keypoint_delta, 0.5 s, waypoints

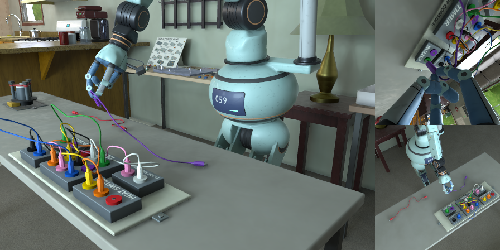R -262 184 932, -41 85 -32, -51 -51 -69, 14, tips 0 28 102, 6 2 142, -10 0 144. Base. Camera 1068, 0 28 96, 100 1 0

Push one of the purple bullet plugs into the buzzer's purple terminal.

R449576493484478455479459464t500500500i481497487m517499492 B500500500
